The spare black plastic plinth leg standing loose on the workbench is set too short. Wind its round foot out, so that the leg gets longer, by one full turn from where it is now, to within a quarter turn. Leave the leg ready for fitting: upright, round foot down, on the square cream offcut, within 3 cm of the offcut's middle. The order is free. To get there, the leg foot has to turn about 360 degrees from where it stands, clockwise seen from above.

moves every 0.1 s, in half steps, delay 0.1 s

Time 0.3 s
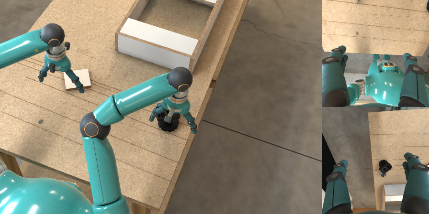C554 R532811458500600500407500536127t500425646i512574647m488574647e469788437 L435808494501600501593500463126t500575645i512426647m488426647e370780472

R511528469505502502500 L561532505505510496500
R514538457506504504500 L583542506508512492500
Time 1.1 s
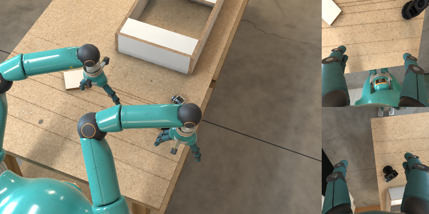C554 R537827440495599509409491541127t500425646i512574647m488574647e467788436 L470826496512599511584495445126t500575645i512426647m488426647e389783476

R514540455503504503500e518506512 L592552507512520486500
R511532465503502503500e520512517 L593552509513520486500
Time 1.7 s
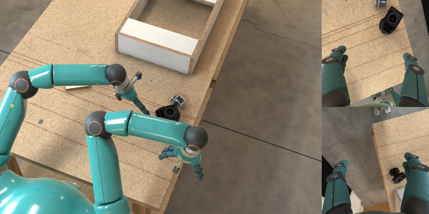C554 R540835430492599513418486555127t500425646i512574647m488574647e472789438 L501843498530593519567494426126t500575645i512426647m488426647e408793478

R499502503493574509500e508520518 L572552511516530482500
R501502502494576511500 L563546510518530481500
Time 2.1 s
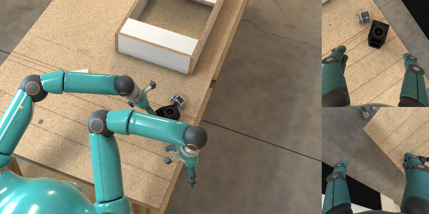C554 R540835430492599513460485590127t500425646i512574647m488574647e474794443 L516854500546586522548496413126t500575645i512426647m488426647e414800481

R500500500495568509500 L520522507512518488500
R499500498496552506500e503504503 L510516504509514490500
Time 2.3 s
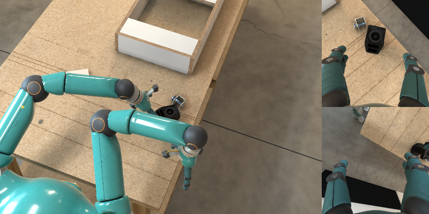C554 R540835430493599513487487598127t500425646i512574647m488574647e475797445 L520857501552583522541499409126t500575645i512426647m488426647e415803483

R502500499497532503500e498494496 L505506502504508494500
hold
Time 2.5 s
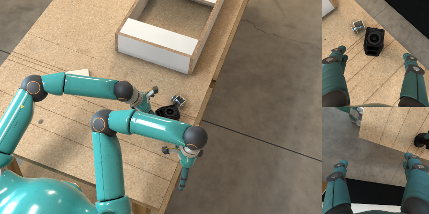C554 R540835430493599513504488599127t500425646i512574647m488574647e476798446 L521858501556580522537500407126t500575645i512426647m488426647e414804484

R500500500
L500502500500500500500
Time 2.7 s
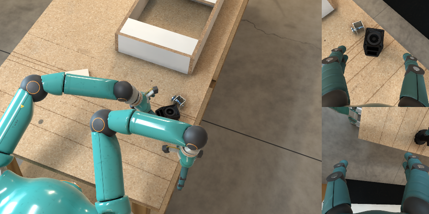C554 R540835430493599513507488599127t500425646i512574647m488574647e475797445 L521858501556580522536500407126t500575645i512426647m488426647e413805484

Lt500499500i500501500m500501500
L504508505t500491500i500509500m500509500
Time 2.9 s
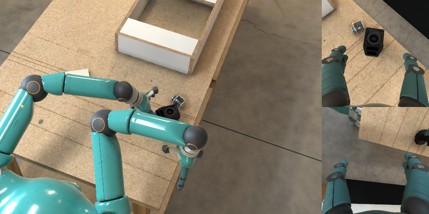C554 R540835430493599513507488599127t500425646i512574647m488574647e475797445 L521858501556580522536500407126t500575645i512426647m488426647e413805484

L513522510t500488500i500512500m500512500
L521540515t500489500i500511500m500511500
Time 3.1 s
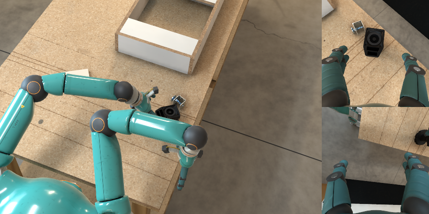C554 R540835430493599513507488599127t500425646i512574647m488574647e475797445 L521859502556580522536500407122t500570646i512431647m488431647e414805484

L527548519t500492500i500511500m500511500
L530552520t500493500i500511500m500511500
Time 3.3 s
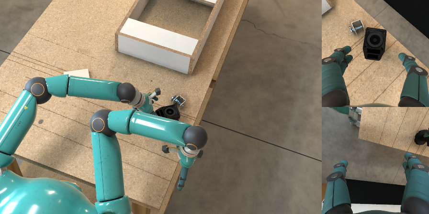C554 R540835430493599513507488599127t500425646i512574647m488574647e475797445 L524864504556580522536500407107t500563646i512438647m488438647e416808485

L534552518502498499500t500494500i500511500m500511500
L532548515t500494500i500511500m500511500
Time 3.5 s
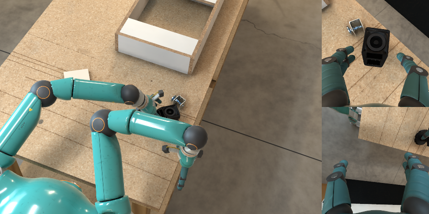C554 R540835430493599513507488599127t500425646i512574647m488574647e475797445 L527869506556580522536500407096t500559646i512445647m488445647e420813485

R500500500 L527542513t500494500i500511500m500511500
L522532510t500493500i500511500m500511500
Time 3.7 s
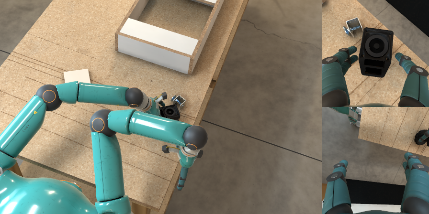C554 R540835430493599513506488599127t500425646i512574647m488574647e475797445 L531874507556580522537500407087t500555646i512451647m488451647e424817484

L516522506t500492500i500511500m500511500
L510512502t500491500i500512500m500512500
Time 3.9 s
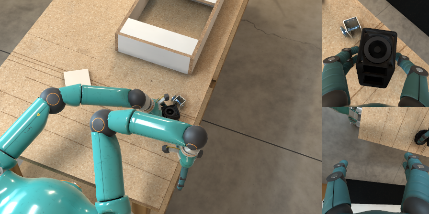C554 R540835430493599513507488599127t500425646i512574647m488574647e475797445 L533878508556580522537500407076t500551646i512458647m488458647e427821483

Lt500491500i500512500m500512500
L500500500t500491500i500512500m500512500
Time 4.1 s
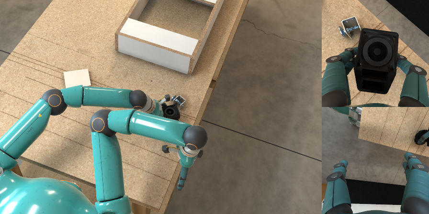C554 R540835430493599513507488599127t500425646i512574647m488574647e475797445 L534879508556580522537500407064t500546646i512465647m488465647e428822483

Lt500491500i500513500m500513500
Lt500489500i500506500m500506500
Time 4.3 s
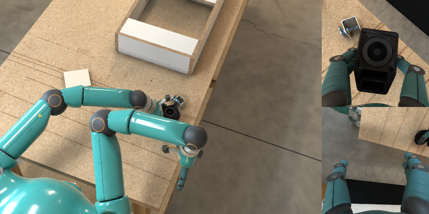C554 R540835430493599513506488599127t500425646i512574647m488574647e475797445 L534879509556580523537500407052t500541646i512471647m488471647e428822483

Lt500488500i500506500m500501500
Lt500494499i500501499m500502499
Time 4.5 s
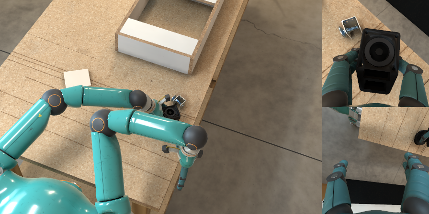C554 R540835430493599513506488599127t500425646i512574647m488574647e475797445 L534879509556580523537500407043t500536646i512476647m488476647e428822483

Lt500489497i500512496m500513496
Lt500479492i500521492m500523492
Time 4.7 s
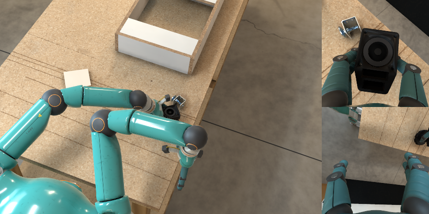C554 R540835430493599513506488599127t500425646i512574647m488574647e475797445 L534879508556580523537500407042t500534646i512475647m488474647e428822483

Lt500470489i500527490m500528490
Li500524491m500525491
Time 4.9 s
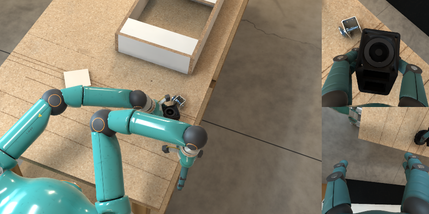C554 R540835430493599513507488599127t500425646i512574647m488574647e475797445 L534879509556580523537501407039t500534645i512478646m488477646e428822483

Lt500469489i500524491m500525491
hold
R493496509503502503500 L500488500497500497500
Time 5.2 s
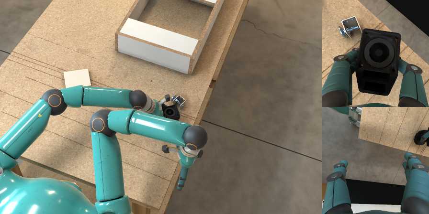C554 R540835430493599513507488599127t500425646i512574647m488574647e475797445 L534879509556580523537501407038t500534645i512478646m488478646e428822483

R481492523507504506500e484494492 L498470501494500496500
R468488542509506507500e466486482 L493454505485500491500
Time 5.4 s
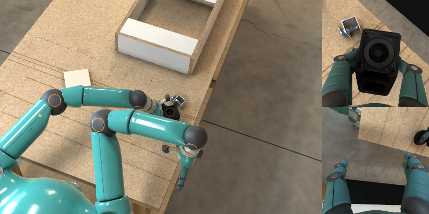C554 R540835431492599513507487599127t500425646i512574647m488574647e475797445 L534878508556580522537499407038t500533645i512478646m488477646e427822483

R457484557513510510500e461492484 L487446505474500485500
R449480565515512511500e464496487 L482446510468500481500
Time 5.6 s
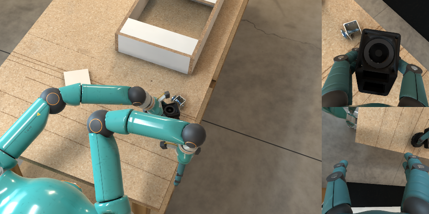C554 R537834435490598517510484598127t500425646i512574647m488574647e472796444 L533873509558579518537494407038t500533645i512478646m488477646e426821484

R450482567516510513500e462492481 L481452510465500480500
R452482566517510515500e462492481 L479450511467500479500
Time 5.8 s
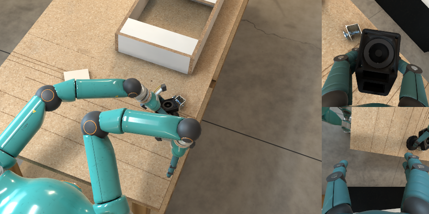C554 R531832442487596523515479597127t500425646i512574647m488574647e467795442 L532867509564577509536481409038t500533645i512478646m488477646e421822487

R449482565517512515500e468498485 L472452512467500479500
R449480565517512515500e467496484 L467450514467500479500
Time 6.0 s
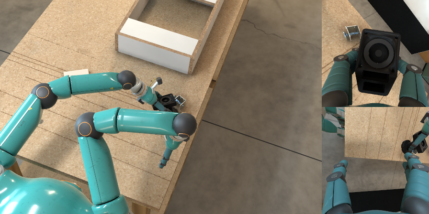C554 R526830450483594529520474595127t500425646i512574647m488574647e464794440 L529862510569572500534467412038t500533645i512478646m488477646e417824491

R450484567518512516500e473494481 L463456516466500482500
R452484566519512518500e471496482 L459454517466500482500
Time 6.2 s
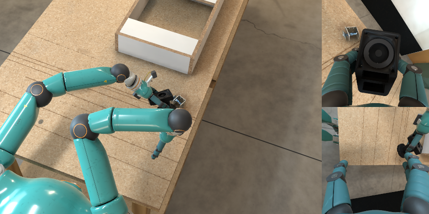C554 R520828457479591536525470592127t500425646i512574647m488574647e460794439 L526857512575566491531454417038t500533645i512478646m488477646e411825494

R452484566517510519500e475500487 L456458519465500480500
R452484566519510518500e476504490 L452454520465500480500
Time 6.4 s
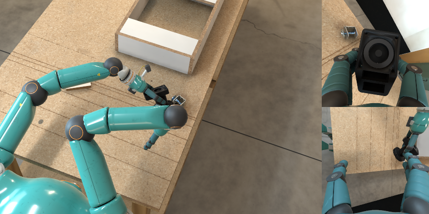C554 R515826465475587542532466589127t500425646i512574647m488574647e457794437 L522852513579560484528442424038t500533645i512478646m488477647e407828496

R450486567519512520500e475510493 L447458523465500480500
R452486566518512523500e476512495 L442458522467500479500
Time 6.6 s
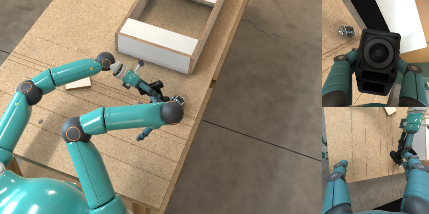C554 R510824472471582549537463585127t500425646i512574647m488574647e454794436 L517847515583551477523431432038t500533645i512478646m488477647e401831498

R455486562518512523500e479512496 L438460524467500479500
R456488560518510523500e479512496 L435458525465500480500
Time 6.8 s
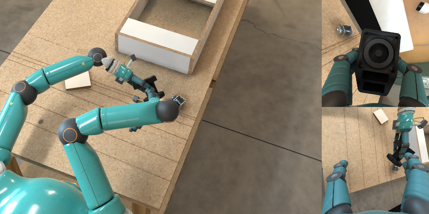C554 R504822480467576555544461581127t500425646i512574647m488574647e451796435 L511842518587541471518421441038t500533645i512478646m488477647e395834500

R457490557518510523500e478512494 L431460527466500482500
R461492556518510523500e481512495 L427462528466500482500
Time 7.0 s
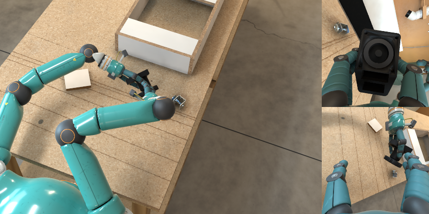C554 R499821486463569562551460576127t500425646i512574647m488574647e449797435 L504837521589531467512413452038t500533645i512478646m488477647e390837502

R462492553518510523500e482510494 L424462530465500480500
R463492552516508523500 L418462532467500479500
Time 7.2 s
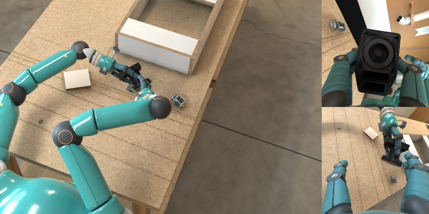C554 R495820493460562567557459571127t500425646i512574647m488574647e447798434 L496833524591520464506407463038t500533645i512478646m488477647e384840503

R466494549516508523500 L414462532467500479500
R467496546517508525500 L416466531468500481500
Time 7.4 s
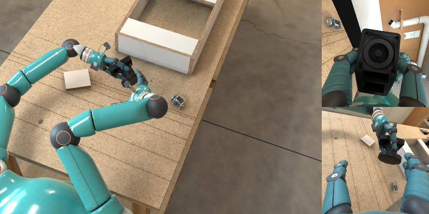C554 R491819499457554572563460567127t500425646i512574647m488574647e445799434 L487828527592509462499403475038t500533645i512478646m488477647e378844503

R468496544517506525500 L424472530471502484500e456518494
R472498542517506525500 L438476524477500486500
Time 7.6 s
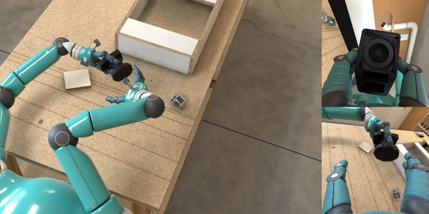C554 R487818504454545577568462563127t500425646i512574647m488574647e444801433 L478824531593498462492401486038t500533645i512478646m488477647e372847502

R473500539515506526500 L455484517485500489500
R476500536515504526500 L472490512491500495500
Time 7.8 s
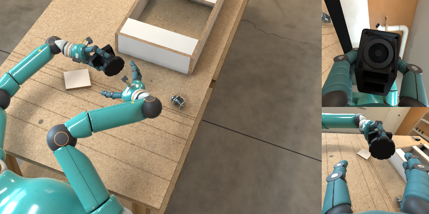C554 R484817509452536580573465559127t500425646i512574647m488574647e442802433 L471821534592489463487401495038t500533645i512478646m488477647e368848502

R477500533515504526500
R480502530515504524500
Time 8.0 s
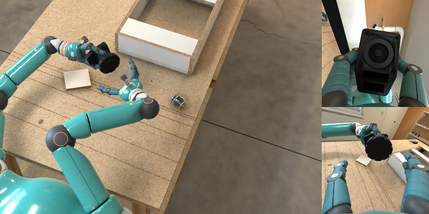C554 R481817513450527583577469556127t500425646i512574647m488574647e442803433 L467820535592486463484401499038t500533645i512478646m488477647e367849502

R482502525513502521500
R488502518511502517500
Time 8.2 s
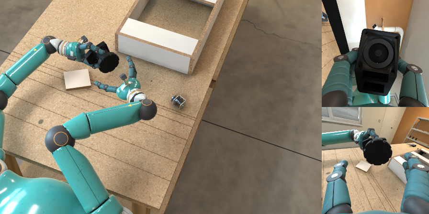C554 R479817516450518585580474553127t500425646i512574647m488574647e441804433 L467820535592486463484401499038t500533645i512478646m488477647e367849502

R493502514507500512500
R497502508503500507500
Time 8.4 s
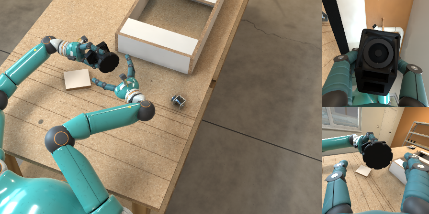C554 R478817518449511586582477552127t500425646i512574647m488574647e441805434 L467820535592486463484401499038t500533645i512478646m488477647e367849502

R499502503 Lm500526490
hold
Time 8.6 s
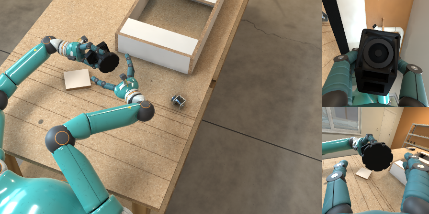C554 R477817519449508586583479552127t500425646i512574647m488574647e441805434 L467820535592486463484401499038t500533645i512478646m488477647e367849502

hold
R499500503t500501500i500499500m500499500
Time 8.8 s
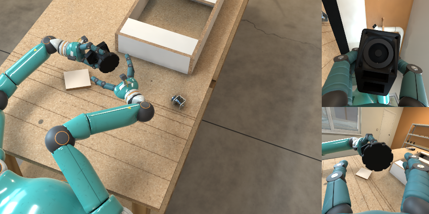C554 R477817519449508586583479551127t500425646i512574647m488574647e441805434 L467820535592486463484401499038t500533645i512478646m488477647e367849502

R496502510t500509500i500491500m500491500
R491504521t500512500i500488500m500488500
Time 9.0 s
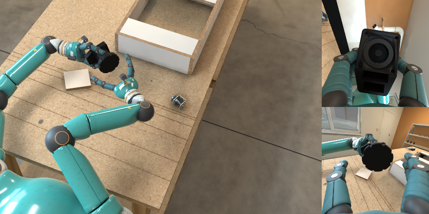C554 R477817520449508586583479551127t500426646i512573647m488573647e441805434 L467820535592486463484401499038t500533645i512478646m488477647e367849502

R489504526t500511500i500489500m500489500
R489504526t500508499i500490499m500490499
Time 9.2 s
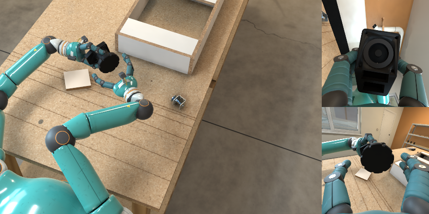C554 R476818522449508586583479552112t500435646i512564647m488564647e441806434 L467820535592486463484401499038t500533645i512478646m488477647e367849502

R491504521t500507500i500489500m500489500
R493502514t500506500i500489500m500489500
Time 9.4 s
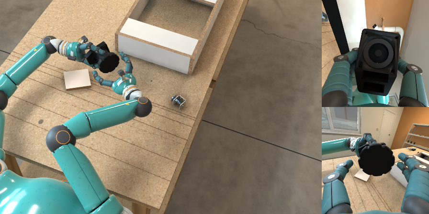C554 R475818525449508586583479552102t500439646i512558647m488558647e441806435 L467820535592486463484401499038t500533645i512478646m488477647e367849502

R496500506t500506500i500488500m500488500
Rt500507500i500489500m500489500
